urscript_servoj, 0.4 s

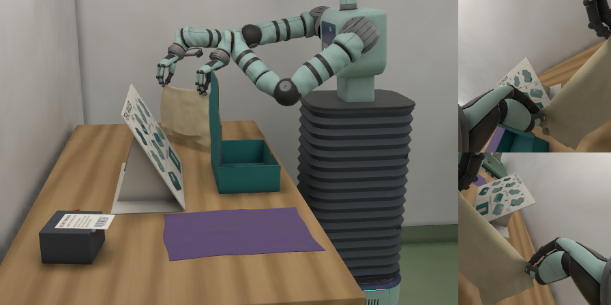R joints 83 13 -43 34 84 -57 0, 699 24 214, 13 12 -98, 73 66 18, 0, tips 16 38 102, 17 49 103, 3 36 104. L joints 54 18 -28 96 59 -156 135, 567 166 213, 13 12 -98, -73 -67 -17, 0, tips 18 -36 103, 16 -47 104, 4 -37 105. Torso joints 283. Base. Camera 678 2081 600, -10 -95 -30, -99 10 0
servoj([1.4476, 0.2237, -0.7527, 0.5954, 1.4631, -0.9962, 0.0064]) # right
rq_move(255) # right
set_thumb([0.016, 0.038, 0.102]) # right
set_index([0.017, 0.049, 0.103]) # right
set_middle([0.003, 0.036, 0.104]) # right
servoj([0.9349, 0.3192, -0.4847, 1.6698, 1.0374, -2.7273, 2.3501]) # left
rq_move(255) # left
set_thumb([0.018, -0.036, 0.103]) # left
set_index([0.016, -0.047, 0.104]) # left
set_middle([0.004, -0.037, 0.105]) # left
set_torso([0.283])
set_base([0.000, 0.000, 0.0000])

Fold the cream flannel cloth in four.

servoj([1.4383, 0.2342, -0.7573, 0.6247, 1.4561, -1.0020, 0.0272]) # right
set_thumb([0.015, 0.054, 0.094]) # right
set_index([0.017, 0.040, 0.100]) # right
set_middle([0.004, 0.030, 0.101]) # right
rq_move(254) # left
set_thumb([0.016, -0.054, 0.094]) # left
set_index([0.017, -0.036, 0.100]) # left
set_middle([0.004, -0.029, 0.100]) # left
set_base([0.000, 0.000, -0.0002])
